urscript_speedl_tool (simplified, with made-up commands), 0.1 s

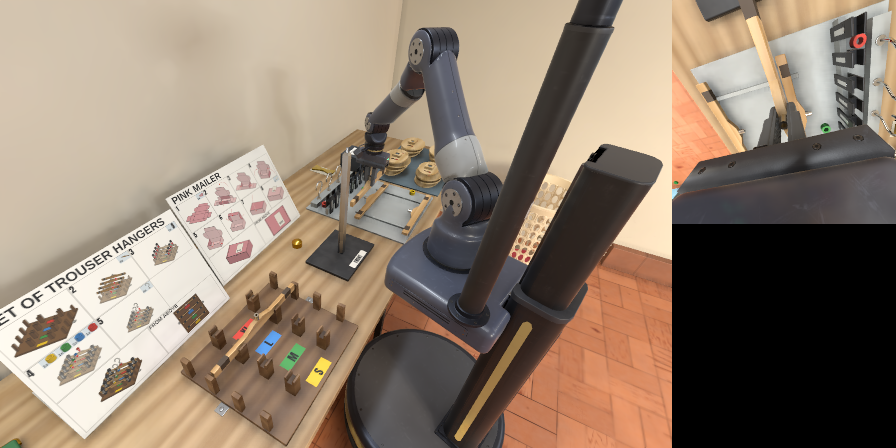R 148 626 1089, -2 100 -3, -88 0 48, 11. Base. Camera 776, 2 60 80, 100 -4 0

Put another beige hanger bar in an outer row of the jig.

speedl(in_tool([0.178, 0.177, -0.120, 0.00, 0.00, 0.00]), a=5)
rq_move(255)
set_base([0.000, 0.000, 0.00])
